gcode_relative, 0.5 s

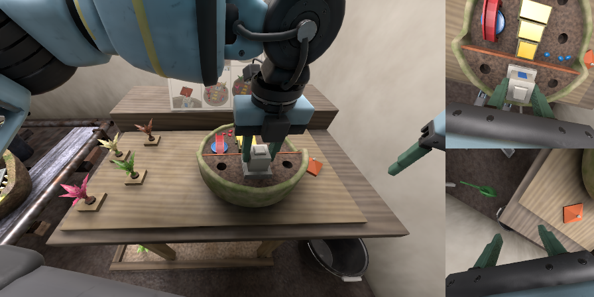R 437 -324 147, 1 -2 -100, 54 84 -1, 68. L 450 -29 148, 0 0 -100, 19 -98 0, 42. Base. Head 9 46. Camera 238 12 379, 69 11 -72, 16 -99 0

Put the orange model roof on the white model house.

T1 G91 G1 X11.7 Y12.5 Z-2.0
T2 G91 G1 X-0.4 Y1.0 Z15.6 A0.0 B0.0 C0.0 S48.4
